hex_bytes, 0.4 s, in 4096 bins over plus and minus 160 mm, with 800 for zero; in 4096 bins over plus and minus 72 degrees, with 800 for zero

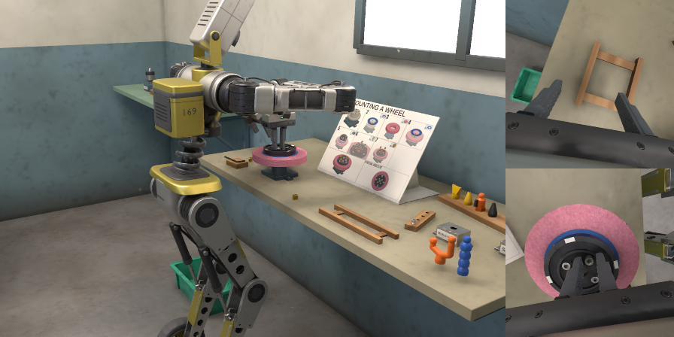R 91 498 1845, 0 100 0, -88 0 -48, 20. L 40 524 2158, 40 87 30, 60 0 -80, 82. Base. Camera 619, 0 30 95, 100 0 0

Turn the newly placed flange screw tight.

8008008007FF800A15FED800800800800800800407800800800
